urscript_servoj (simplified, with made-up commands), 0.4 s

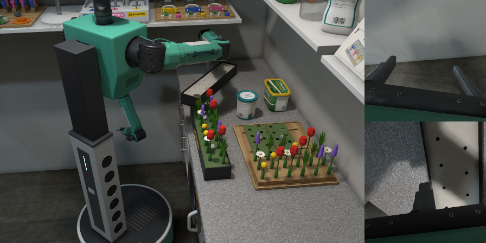R joints 79 15 -92 62 74 -73 45, 758 -71 1011, 19 1 -98, 9 -100 1, 0. L joints 34 4 -137 47 -140 90 -50, 330 287 586, 24 86 -44, 59 -49 -64, 110. Torso joints 797. Base. Camera -894 -1175 1939, 65 52 -56, 62 -79 -2
right: servoj([1.3754, 0.2550, -1.6020, 1.0799, 1.2991, -1.2748, 0.7779])
right: rq_move(255)
left: servoj([0.5876, 0.0681, -2.3893, 0.8184, -2.4501, 1.5768, -0.8688])
left: rq_move(0)
set_torso([0.797])
set_base([0.000, 0.000, 0.0000])

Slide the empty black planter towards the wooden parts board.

right: servoj([1.3683, 0.1956, -1.5924, 0.9785, 1.2724, -1.2300, 0.7460])
left: servoj([0.5871, 0.0676, -2.3894, 0.8174, -2.4500, 1.5770, -0.8688])
